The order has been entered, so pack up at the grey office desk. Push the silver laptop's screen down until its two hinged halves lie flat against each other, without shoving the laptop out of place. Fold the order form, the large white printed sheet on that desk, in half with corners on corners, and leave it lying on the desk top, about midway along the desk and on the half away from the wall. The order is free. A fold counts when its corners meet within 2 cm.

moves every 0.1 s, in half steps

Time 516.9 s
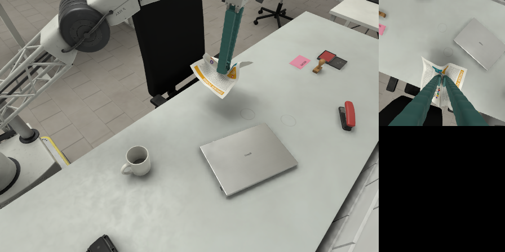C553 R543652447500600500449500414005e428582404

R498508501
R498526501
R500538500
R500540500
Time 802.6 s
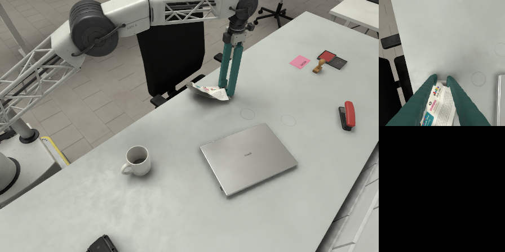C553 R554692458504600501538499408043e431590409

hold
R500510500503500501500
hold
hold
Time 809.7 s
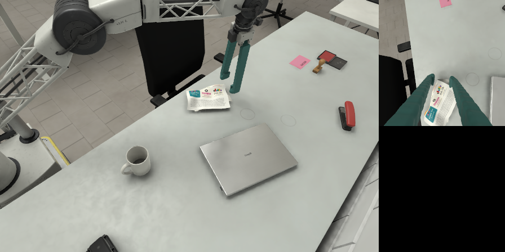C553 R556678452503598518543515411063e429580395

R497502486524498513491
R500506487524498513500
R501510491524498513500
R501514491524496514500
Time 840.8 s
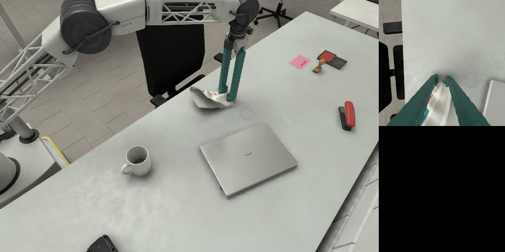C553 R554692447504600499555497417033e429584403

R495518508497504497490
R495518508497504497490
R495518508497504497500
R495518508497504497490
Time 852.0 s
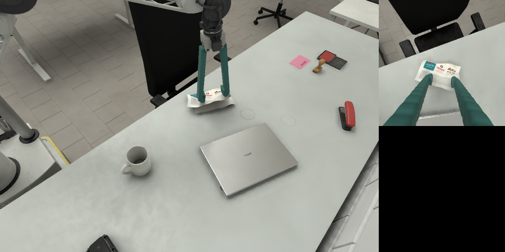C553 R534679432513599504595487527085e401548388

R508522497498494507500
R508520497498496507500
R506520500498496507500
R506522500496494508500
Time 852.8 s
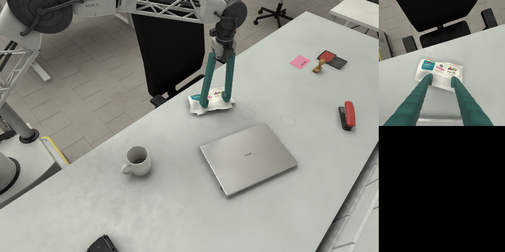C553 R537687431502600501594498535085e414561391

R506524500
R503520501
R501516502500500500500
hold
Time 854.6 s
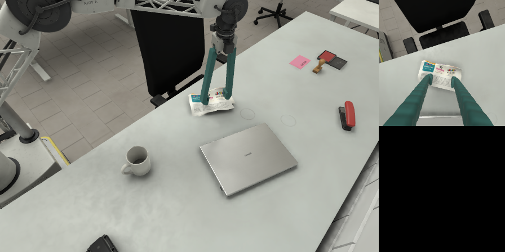C553 R538682431503600501594497533085e413560391

R496470499503506497500
R496472499503506497500
R494472500501506497500
R494474500501504497500
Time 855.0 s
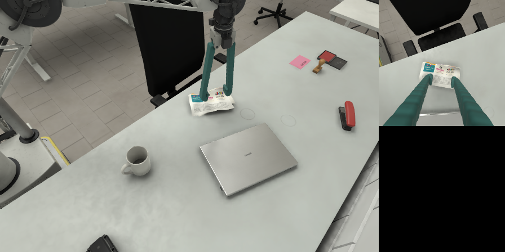C553 R537676431505600502596494529085e409556390

R494474502501504496500
R494474500501506496500
R494474502
R494472500501504497500
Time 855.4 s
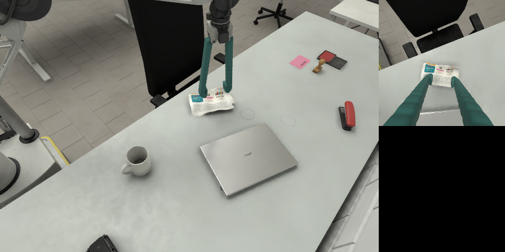C553 R536671432508600502596492526085e405552390

R494474500501504497500
R496482499
R500496500500502500500
R500500500
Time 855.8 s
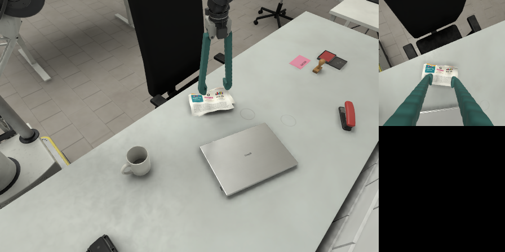C553 R535668432509600503597490524085e403550389

hold
hold
hold
R510500505501506502490
R519500510503514503480
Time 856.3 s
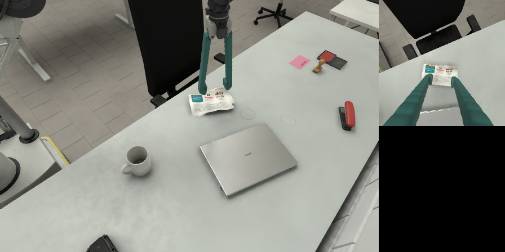C553 R535667432509600503597491522085e404551390

R526502512506518504500
R526500512506520504472
R526500512506522504500
R524502513507524506467
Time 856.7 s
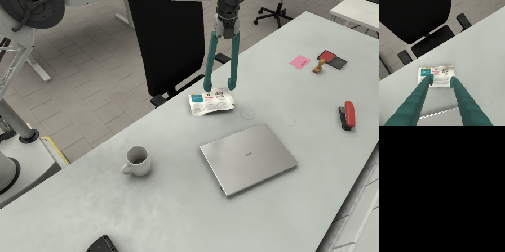C553 R541668435506600505600494507074e412559391

R524498513507526506500
R524502514507528506477
R524502514508532505500
R524502513508534505491
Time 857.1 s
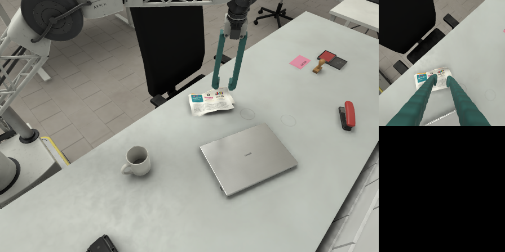C553 R546668438503600509599498486042e420567391

R521504510506530504500
R515508507502522506496
R513506506503520508500
R515510507503522508497
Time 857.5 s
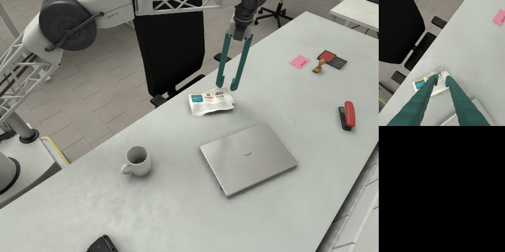C553 R549669440501599511595502470034e426575392

R515510505505522507500
R513508506505522509497
R513508506505524509500
R514510510505526509500
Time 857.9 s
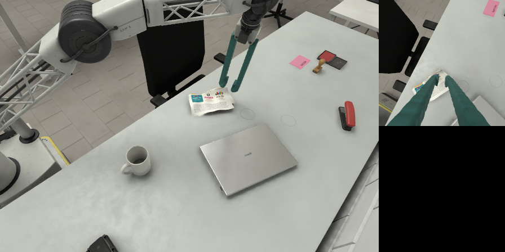C553 R553671441497599514588509453028e433584392

R512506509505528509500
R513510506507530508497
R513510506507530508500
R515508505507530508500
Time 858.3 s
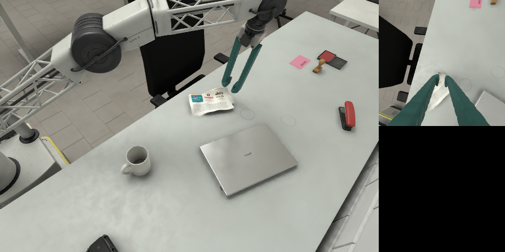C553 R555673442495598518575516436025e438592391

R515510507509532507500
R511506507509530507500
R506508504508520505500
R503520503508508505500
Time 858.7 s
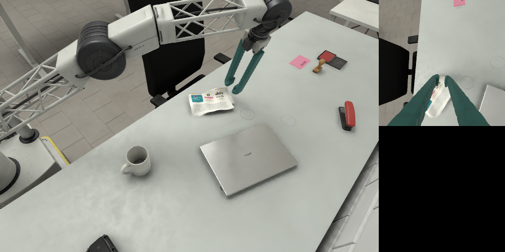C553 R558675444494597525560523424025e441595388

R500518500508502505500
R499520498508500505503
R500520500508498505500
R499518498508500505504
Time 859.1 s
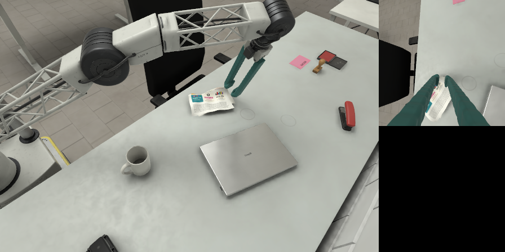C553 R558679444491595530559529425026e444599385

R498522501508500505500
R498518501508500504500
R500518500508500504500
R499520498506500504500
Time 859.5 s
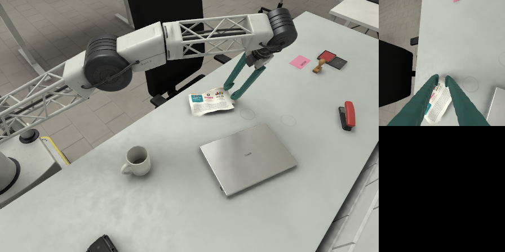C553 R558684444488593535558535426029e446602383

R499518498506500504500
R498514501503500503503
R498514501503502501500
R499514503501502502506
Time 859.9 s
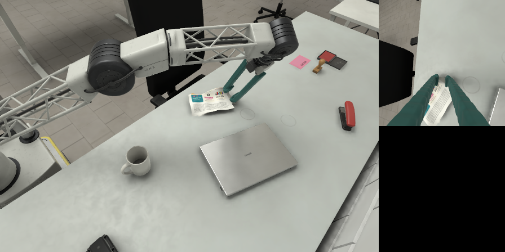C553 R558688444486592537557538427029e447604381

R499506503497502497500
R499504504493502494507
R495496504491504493500
R499504503489504493503
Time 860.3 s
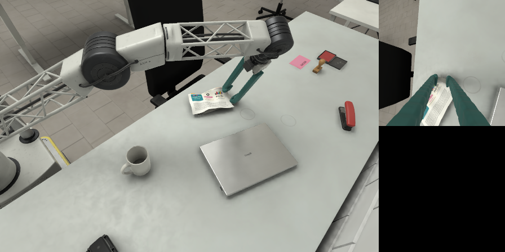C553 R558689445488593535556535425038e444598383

R498500505490504491500
R497498503490504491504
R495498504491504493500
R498502505490502495500
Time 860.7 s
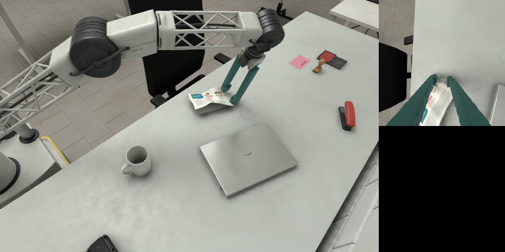C553 R557690446494596529556527421045e438590386

R499500503489502493500
R499504504488502491505
R497500503488502491500
R497502503488502491503
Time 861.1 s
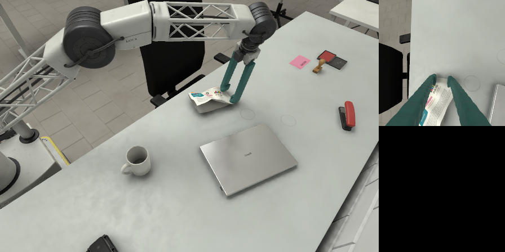C553 R557690447498597523556520419050e434585391

R499502503489504493500
R497502503489502493500
R497502503488502491500
R497502503488502491504
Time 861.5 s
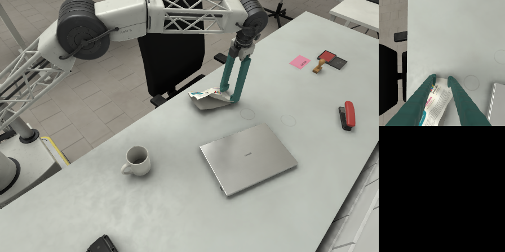C553 R557691447503599514555510417053e430581395

R499504503488500491500
R499506503489500493500
hold
R498502501497500497500
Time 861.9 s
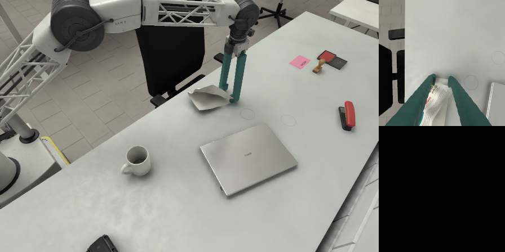C553 R556692448508599508555502417057e427578398

R499500498
hold
hold
hold
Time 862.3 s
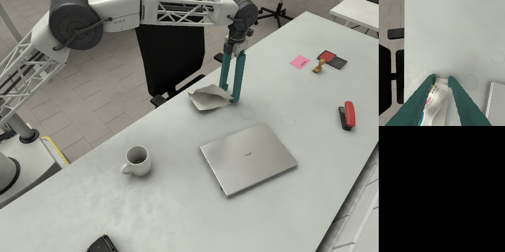C553 R556692448509599507555501417057e426577399

hold
hold
hold
hold
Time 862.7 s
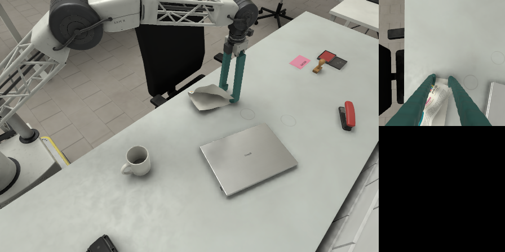C553 R556692448509599507555501417057e426577399

hold
hold
hold
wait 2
R500504500
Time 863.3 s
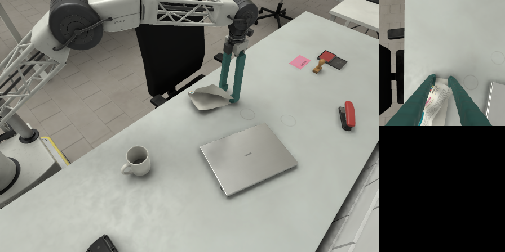C553 R556692448509599507555501417057e426577399

R500510500
R500514500
R501520502
R501524502
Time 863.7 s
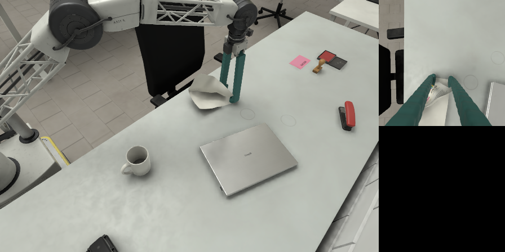C553 R556692448509599507555501416057e426577399

R501528502
R501530502
hold
hold
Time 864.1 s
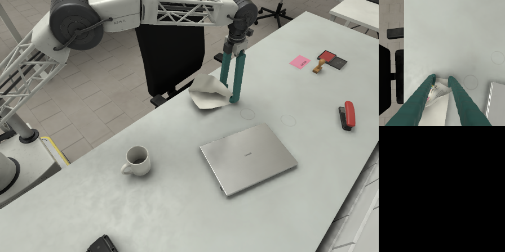C553 R556692448509599506555501416057e426578399

R501532502
hold
hold
hold
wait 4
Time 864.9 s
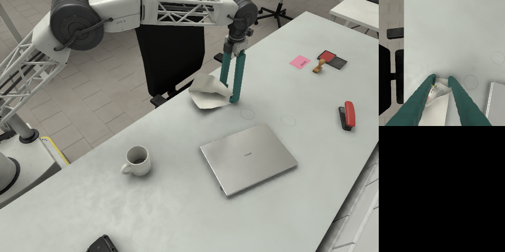C553 R556692448509599506555501416057e426578399

R501532502503500501504
hold
R501532502502500499507
hold
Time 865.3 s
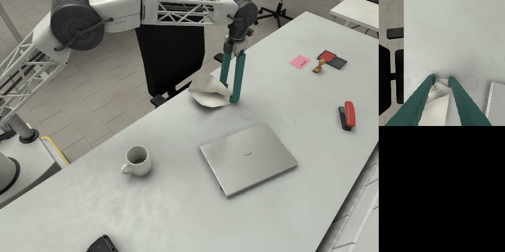C553 R556692448509599506555500416060e426578399

hold
R502532499503500501500
R502534499503500501507
hold
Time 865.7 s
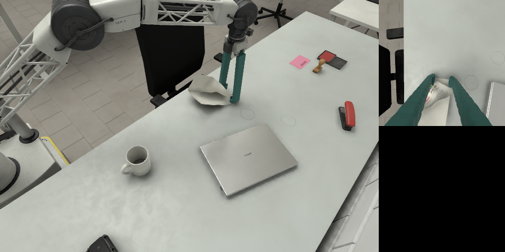C553 R556692448509599506555500416064e426579400

R502532499
hold
R502532499503498501507
R502534499
